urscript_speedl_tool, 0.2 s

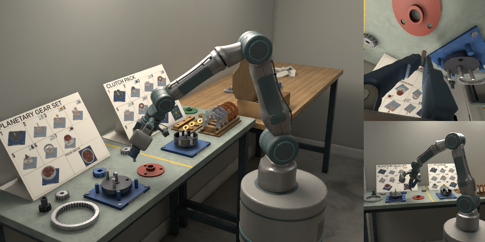R -198 741 1562, -48 88 6, -9 1 -100, 10. Base. Camera 838, -1 36 93, 100 2 0

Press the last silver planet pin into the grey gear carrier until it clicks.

speedl(in_tool([-0.015, 0.237, 0.020, -0.19, -0.01, -0.33]), a=5)
rq_move(255)
set_base([0.000, 0.000, 0.00])
